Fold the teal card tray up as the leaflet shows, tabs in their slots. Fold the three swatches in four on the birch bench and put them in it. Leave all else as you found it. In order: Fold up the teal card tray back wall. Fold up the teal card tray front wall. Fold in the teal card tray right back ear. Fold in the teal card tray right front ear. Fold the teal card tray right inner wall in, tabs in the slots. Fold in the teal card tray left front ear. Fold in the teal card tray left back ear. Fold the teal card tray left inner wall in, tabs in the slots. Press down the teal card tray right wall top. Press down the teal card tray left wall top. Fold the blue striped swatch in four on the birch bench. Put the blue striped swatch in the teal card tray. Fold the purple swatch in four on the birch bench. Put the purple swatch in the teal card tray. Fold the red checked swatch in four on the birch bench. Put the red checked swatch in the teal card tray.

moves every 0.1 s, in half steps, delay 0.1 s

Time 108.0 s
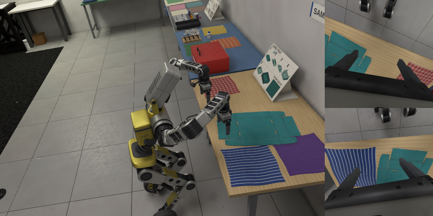C537 R552763530500600500478500598110e505708476 L536762608500600500478500598110e493719664

hold
R500500500500504500500 L502500501500496500500
R503502500500512500493e504506498 L504502501500490500500
R504504501502522501500 L507504501500482500500
R507504501503530502489e508506499 L510504500500476500500
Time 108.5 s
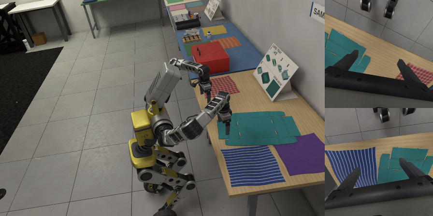C537 R552763530500600501487499599110e505709475 L537762608500600500470500596110e493719664

R509504502503536502500 L510504500500472500500
R510506500502536501485 L510506500500470500500
R509506502502536501500e506504502 L512508502500470500500
R508504503502536501495e511512496 L512506502500472500500
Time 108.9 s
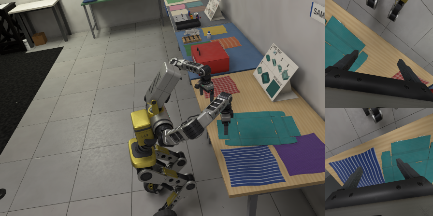C537 R554764531499600502514498599095e506709476 L539763609500600500450500587110e493719663

R507504501503536502500e511510496 L511504499500472500500
R507506501503536502496 L511506499500470500500
R509506502502536501500 L510506500500470500500
R509504502502536501496e503502502 L510506500500472500500
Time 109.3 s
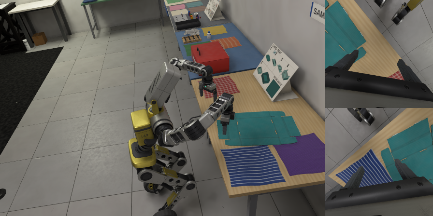C537 R556766531498600504541497591086e508710476 L542764609500600500432500573110e494718662

R509504502503536502500e506506499 L511506499500472500500
R509506502503536502495e503502502 L512506497500470500500
R509506502502536501500e504502501 L512506497500470500500
R509504502502534501496e508510496 L511506499500472500500
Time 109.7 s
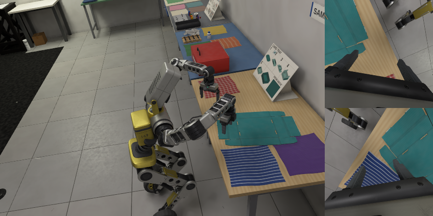C537 R558767532498600507565496576077e509711476 L544766608500600500417500556110e495718660

R509504502503534502500e508510496 L511506499501472498500
R509506502503536502495 L512506497501470498500
R509506502502536501500 L512504497500470500500
R509504502502536501496 L512504497500472500500
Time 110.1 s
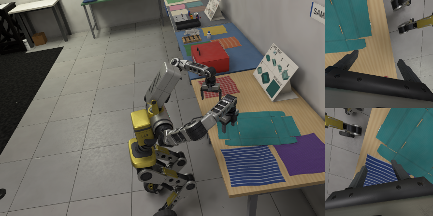C537 R560768532498600509583496556068e509712476 L547767608500600500407500536110e496717658

R508504503502536501500e502502501 L511506499500472500500
R509504502502536501496e508510496 L510506497500470500500e500494490
R509506502503536502500e507510498 L511506496500470500500e502492488
R509506502503536502495e502502501 L514506496498472499500e503496490
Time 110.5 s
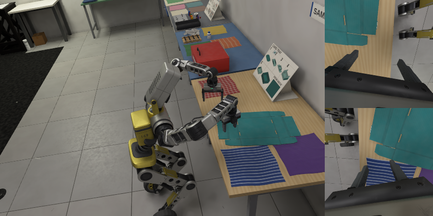C537 R562769533500599511595497531060e510713476 L549768607500600500401500514110e496716655

R509506502502536501500 L512506497498472499500
R509504505502534501496 L511504496500470500500
R508504503502534504500e503500502 L511504496500470500500
R509504502503536505496e510510497 L514506496500472500500
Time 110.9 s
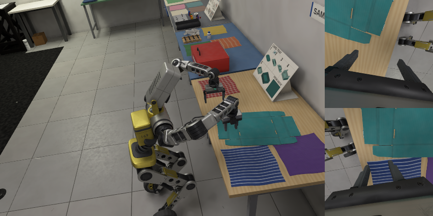C537 R563770533501599512600499504051e511712477 L552769606500600500400500492110e497716653

R508506503503536505500e510510497 L514506496500472500500
R506506505503534505495 L512506494500472500500
R508504506502534507500e506502505 L511506493500472500500
R507504508502536507496e510508503 L512506492500470500500
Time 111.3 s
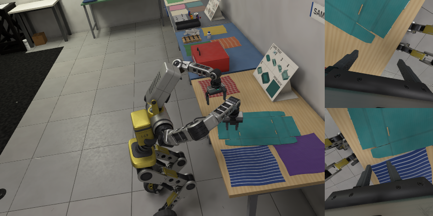C537 R565771534500599514597504477042e512713477 L555771605500600500404500471110e499716650

R507506508502536507500e509508502 L513506493500470500500
R508506509503534505495e506502505 L513506493500472500500
R507504511503534505500e506502505 L513506490500472500500
R506504512502536507496e509508502 L513506490501470498500
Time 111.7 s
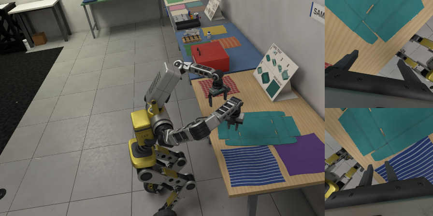C537 R567772536499599517587509452033e514714478 L558772603500600500413500450110e500716647

R507506511502536507500e510508503 L513506490501470498500
R507506511503534505495 L514504488500472500500
R504504514503534505500e506502505 L513506487500472500500
R506504515504536508496e510508503 L513506487500470500500
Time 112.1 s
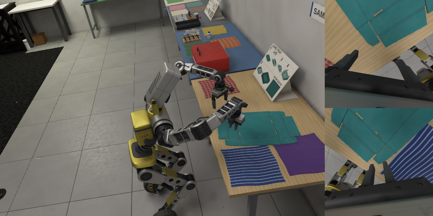C537 R568773539499598519571514431024e516715479 L561773601500600500427500432110e502717642

R506506515504536508500e510508503 L514506486500470500500
R506506515503534505496 L516506487500472500500
R506506515503534505500e505500507 L514506486500472500500
R506504515502536507495e509508505 L514506486500470500500
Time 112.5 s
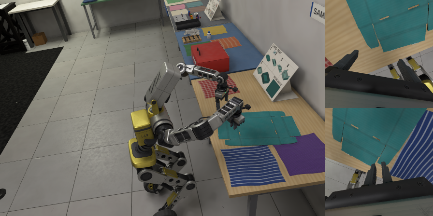C537 R569775542499598522549519415016e518716480 L564774598500600500444500417110e504718638

R506504515502536507500e509508505 L514506486500472500500
R505504517502536507497 L514506486500472500500
R506504518503536505500 L514504486500470500500
R506504518503534505500e509506505 L514506483500470500500
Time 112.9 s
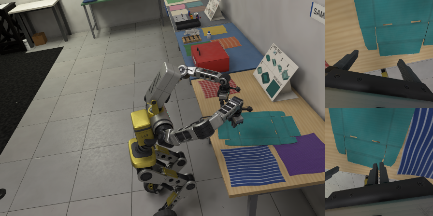C537 R570775546501597524522523405006e519716482 L567776594499600500464500407110e506720632

R505506517504534508500e512512502 L514506483501472498500
R508506516504536508494e507502508 L515506484501472498500
R505504517503530505500e503498510 L514504486498476499500
R503502512500522503500e503502505 L510504490498480499500
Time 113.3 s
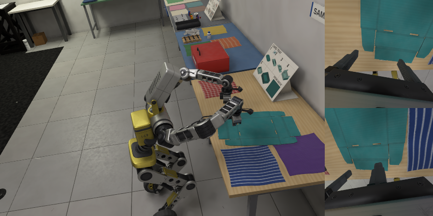C537 R572777550502597526496526403000e521717484 L570777591500600500484500401110e508722627

R502502507500514503500 L505502494500488500500
L502500497
hold
hold
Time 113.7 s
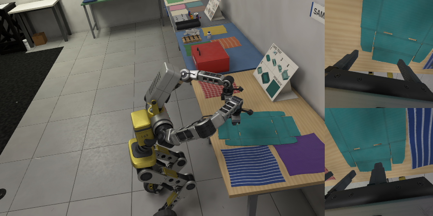C537 R572777550502597526490526404000e521718484 L571777590500600500490500401110e508722626

B501500500
B510500500
B524500500
R504504501500500500500 B539500500
B550500500
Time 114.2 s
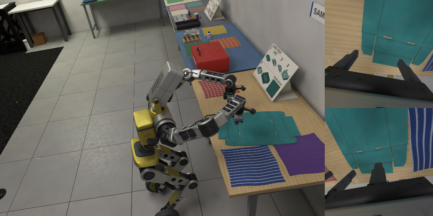C537 R581777553503597526490526404000e530718486 L580777592500600500490500401110e517722628

B554500499
R500500500 B552500499
B545500500
B534500500
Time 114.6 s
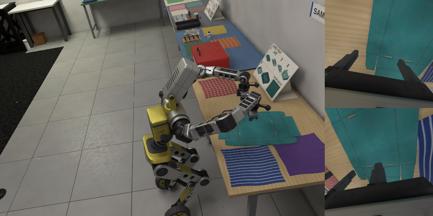C537 R603777557502597526490526404000e552718491 L602777597500600500490500401110e540722633

B518500500
hold
hold
hold
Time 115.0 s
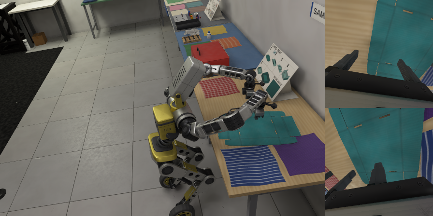C537 R607777558502597526490526404000e557718492 L606777598500600500490500401110e544722634

hold
hold
hold
R500512500 L500512500
R502526501 L500526497
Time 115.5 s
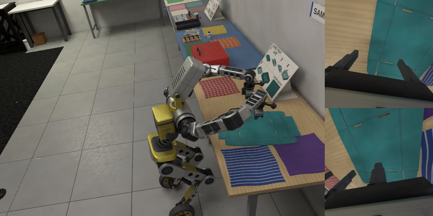C537 R607777558503597526490526404000e557718492 L606777598500600500490500401110e544723634

R503540502 L501540496497500500500
R503550502 L501550496
R503556502 L501556496497498500500
R502556504500498500500 L501554496497498500500
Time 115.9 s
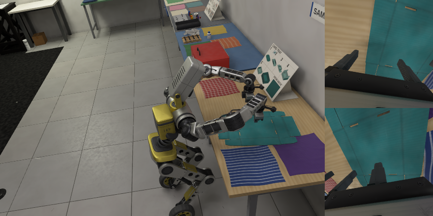C537 R608787559502597526490526404000e559721493 L607787597500600499490499401110e546726636

R502554504 L502554497497500500500
R502554501 L501552496497500500500
R502544501e513520500 L501544496
R502532501 L500532497497500500500
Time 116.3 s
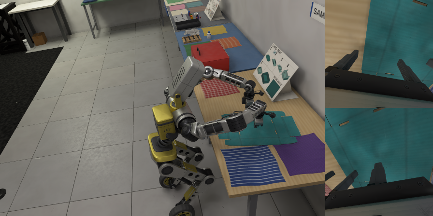C537 R608799560502597526491526404000e562725493 L607798596500600496490496401110e548731637

R502522501 L500522497
R500516500 L500514500
R500514500 L500512500
R501512498 L500510500
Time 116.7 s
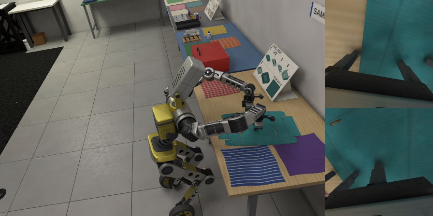C537 R609803560502597526491526404000e563726494 L607803596499600495490495401110e549733637

hold
hold
L500502497
L499500494
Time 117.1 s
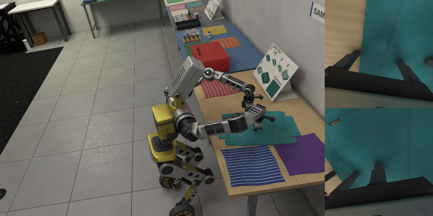C537 R609803560502597526491526404000e563726494 L607803596500600496490496401110e549733637

L499500492
L502500491
L501500493
L499500494
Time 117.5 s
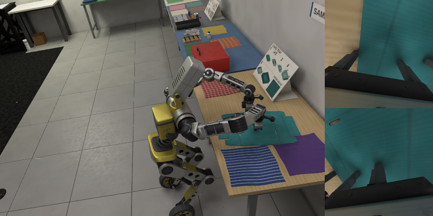C537 R609803560502597526491526404000e563726494 L607803594500600496490496401110e549733636

L501498496
L501496496
L501494496
L501490496
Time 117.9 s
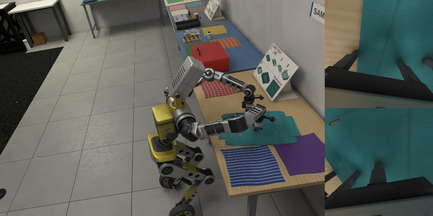C537 R609803560502597526491526404000e563726494 L607803594500600496490496401110e549733636

L499486494
L499484494
L499484494
L501482493
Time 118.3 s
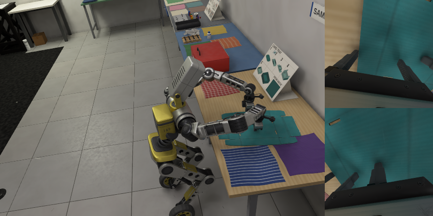C537 R609803560502597526491526404000e563726494 L607800594500600495490495401110e548732636

L501484496
L499486494
L501486493
L501486493
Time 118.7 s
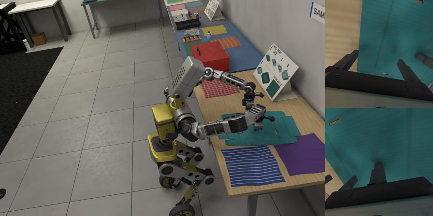C537 R609803560502597526491526404000e563726494 L607796592500600495490495401110e548730634

L501486493
L499488492
L499494494
L501498498
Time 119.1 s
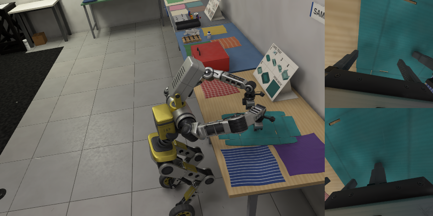C537 R609803560502597526491526404000e563726494 L606794591500600495490495401110e548730633

hold
hold
R500510500 L500506503
R500512500 L502512507
L503518512
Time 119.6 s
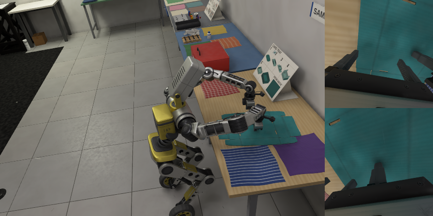C537 R609803560503597526491526404000e563726494 L606794591500600495490495401110e548730634

R500512500 L502522514
L502522514503500500500
L503520512
L504518511
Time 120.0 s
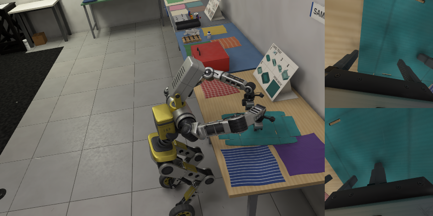C537 R609803560503597526491526404000e563726494 L607799594500600496490496401110e548731636

L503514510
L501514506
L502516501
L501514498
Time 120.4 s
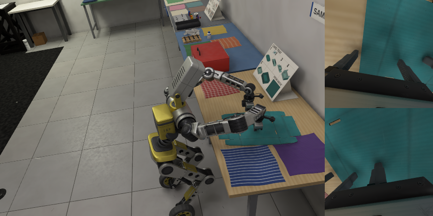C537 R609803560503597526491526404000e563726494 L607802596500600497490497401110e549733637

L500510497
L501506496
L501502493
L501502493e503508500
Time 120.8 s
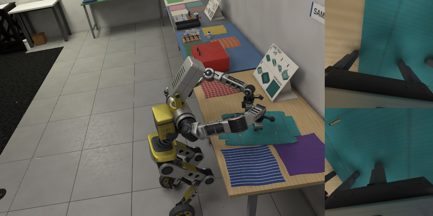C537 R609803560503597526491526404000e563726494 L607804595500600497490497401110e549733636

L501502493
L501502493
L500500490
hold
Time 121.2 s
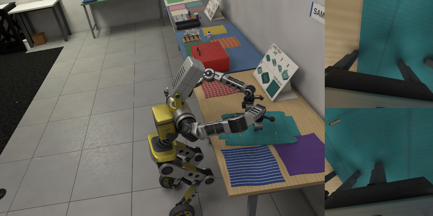C537 R609803560503597526491526404000e563726494 L607804594500600497491497400110e549734636

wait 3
L499500492
L499498492
L499494492
L499492492
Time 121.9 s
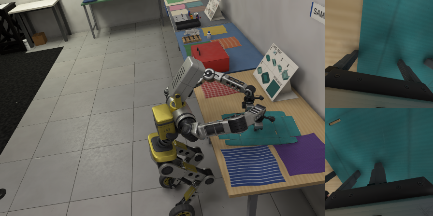C537 R609803560503597526491526404000e563726494 L607803594500600498491498400110e549734636

L499492492
L499492492
L499492492
L500492490
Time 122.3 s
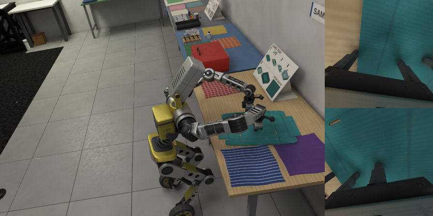C537 R609803560503597526491526404000e563726494 L607802594500600498490498400110e549733636

hold
hold
hold
L499494492
L500490490
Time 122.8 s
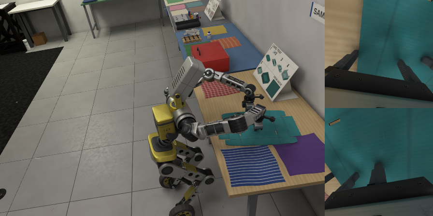C537 R609803559503597525491526404000e563726494 L607801594500600498491498400110e549733636

L499486489
L499484489
L500484487
L498484486
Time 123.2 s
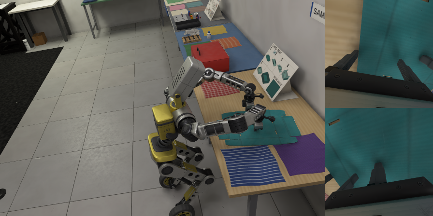C537 R609803559503597525491526404000e563726494 L607799594500600497491497400110e549732635

L500484484
L500488490
L501490493
L499490494
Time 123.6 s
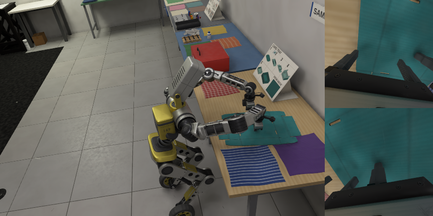C537 R609803560503597526491526404000e563726494 L607796591500600497490497401110e548731633

L499490494
L502492494
L502492494
L499494494
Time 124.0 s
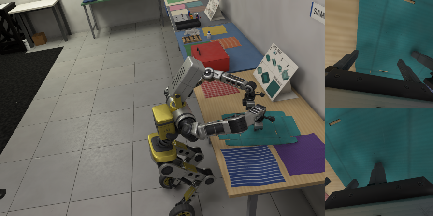C537 R609803560503597526491526404000e563726494 L607793590500600497490497401110e548731632

hold
hold
hold
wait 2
L501504498
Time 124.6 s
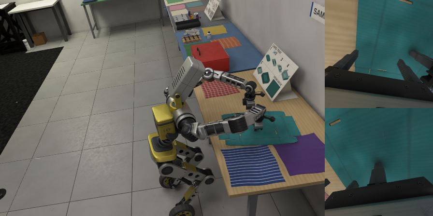C537 R609803560503597526491526404000e563726494 L606793589500600497490497401110e548730632

hold
hold
L502500501
hold
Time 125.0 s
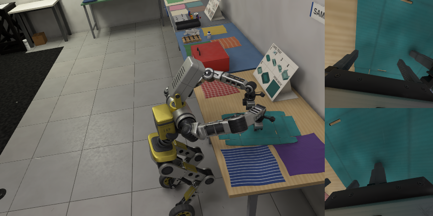C537 R609803560503597526491526404000e563726494 L606793589500600497490497401110e548731632

hold
hold
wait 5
L502506504
L501512508
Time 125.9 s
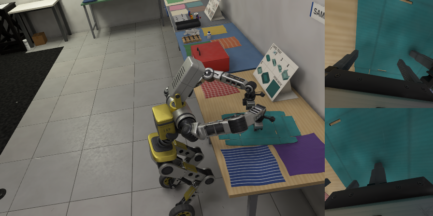C537 R609803560503597526491526404000e563726494 L606793589500600497490497401110e548731632

L502520514
L503524518
L504526521497500500500
L503526518
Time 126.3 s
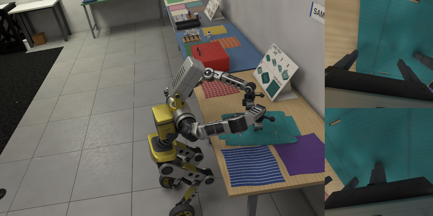C537 R609803560503597526491526404000e563726494 L607797592500600496490496401110e548732636

L502522514
L501516511
L501516506
L502518501
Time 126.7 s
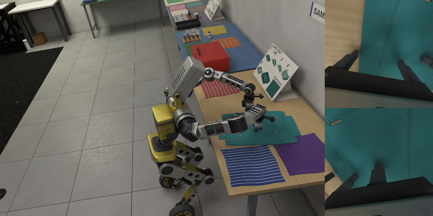C537 R609803560503597526491526404000e563726494 L607802595500600495490495401110e549734638

L501516498
L501512498
L501510496
L501510493
